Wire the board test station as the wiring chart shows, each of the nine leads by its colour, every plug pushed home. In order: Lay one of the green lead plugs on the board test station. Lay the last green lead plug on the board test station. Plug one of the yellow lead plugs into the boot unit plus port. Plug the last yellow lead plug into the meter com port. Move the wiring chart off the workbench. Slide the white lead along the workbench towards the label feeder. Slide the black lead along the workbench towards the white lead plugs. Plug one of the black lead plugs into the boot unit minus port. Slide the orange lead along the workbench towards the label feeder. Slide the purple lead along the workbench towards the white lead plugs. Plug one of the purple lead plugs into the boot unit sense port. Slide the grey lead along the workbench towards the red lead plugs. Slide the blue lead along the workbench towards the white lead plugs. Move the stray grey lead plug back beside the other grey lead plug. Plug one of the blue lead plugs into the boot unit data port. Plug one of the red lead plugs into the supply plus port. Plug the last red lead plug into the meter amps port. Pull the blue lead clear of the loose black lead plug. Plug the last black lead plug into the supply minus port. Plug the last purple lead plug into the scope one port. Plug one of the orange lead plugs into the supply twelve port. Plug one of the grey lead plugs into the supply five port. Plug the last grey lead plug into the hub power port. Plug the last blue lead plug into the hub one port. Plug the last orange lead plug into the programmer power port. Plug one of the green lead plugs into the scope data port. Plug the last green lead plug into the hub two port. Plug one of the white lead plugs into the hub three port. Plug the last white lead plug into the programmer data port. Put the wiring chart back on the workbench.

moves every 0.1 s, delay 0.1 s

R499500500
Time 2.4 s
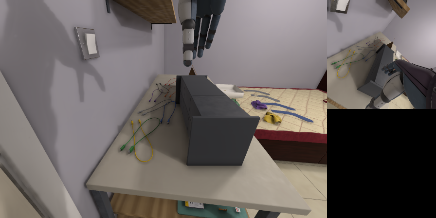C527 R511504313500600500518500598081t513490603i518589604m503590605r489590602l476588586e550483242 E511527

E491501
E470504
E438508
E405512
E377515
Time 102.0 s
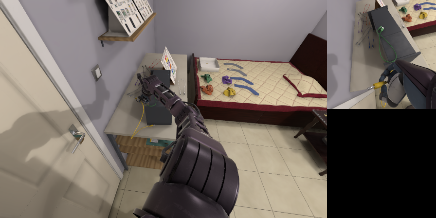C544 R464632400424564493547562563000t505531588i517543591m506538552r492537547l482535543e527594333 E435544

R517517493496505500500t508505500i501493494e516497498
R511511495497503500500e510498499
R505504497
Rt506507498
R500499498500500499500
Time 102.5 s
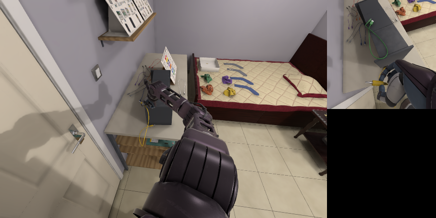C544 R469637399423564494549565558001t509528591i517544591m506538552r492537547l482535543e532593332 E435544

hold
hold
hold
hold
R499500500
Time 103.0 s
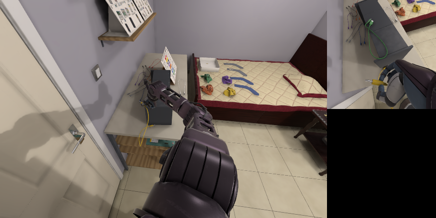C544 R469637399424564494550564558001t510528591i517544591m506538552r492537547l482535543e532593332 E435544

hold
hold
hold
hold
hold
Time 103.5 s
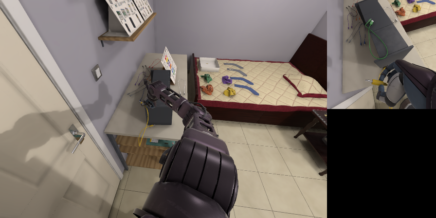C544 R469637399424564494550564558001t510528591i517544591m506538552r492537547l482535543e531593332 E435544

hold
B500499501
B497493507
Rt503508496i501492494 B494483516
B490472526
R502501502 B487462535
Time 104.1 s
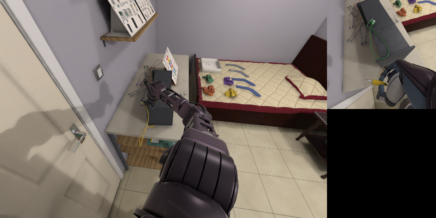C544 R469637400424565494550564558001t510528591i516545591m506538552r492537547l482535543e532593334 E435545

B484455542
B483450546
B483449548
B483450548
B485454544
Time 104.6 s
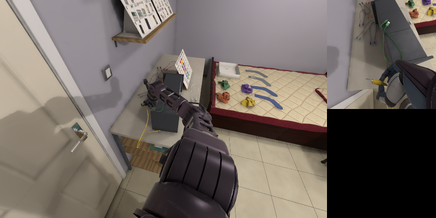C544 R469637399424564494550564558001t510528590i516545591m506538552r492537547l482535543e531593332 E435544

B487460537
B489468530
B492478521
B496489511
B496493507
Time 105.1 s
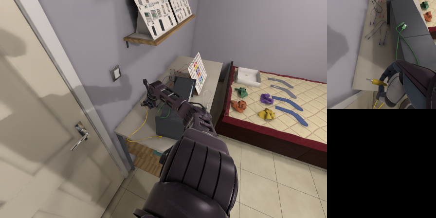C545 R468637398424564494550565558001t510528590i516545591m506538552r492537547l482535543e530593331 E435544

B490488512
B482477524
B474466536
R506501503500500501500 B469458544
B465452549
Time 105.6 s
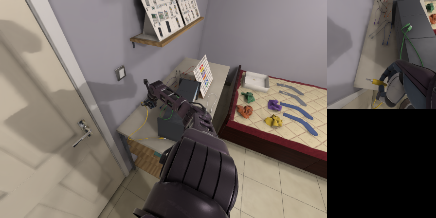C544 R470637400424565494550564558001t510528590i516545591m506538552r492537547l482535543e533593334 E435545

B464451550
B465452549
B469457545
B475465537
B481474527
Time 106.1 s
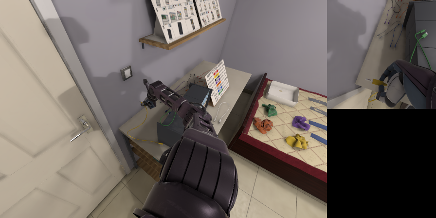C544 R468637399423564494549564558001t510528590i516545591m506538552r492537547l482535543e531593333 E435544

B489486514
B494493507
B489493511
B478486524
B466477537
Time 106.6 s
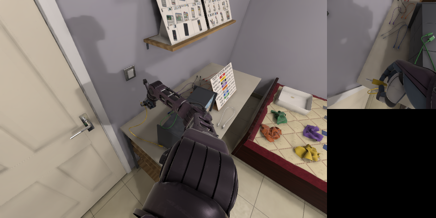C544 R469637399424565494550564558001t510528590i516545591m506538552r492537547l482535543e534593333 E435544

B457470545
B451466551
B450464554
R497499498 B451465553
B456468547
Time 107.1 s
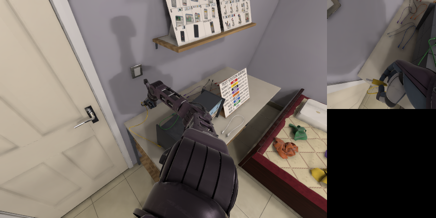C544 R469637399423564494549564558001t510528590i516545591m506538552r492537547l482535543e530593332 E435544

B463474539
B474482528
B485490516
B492496509
B488496512
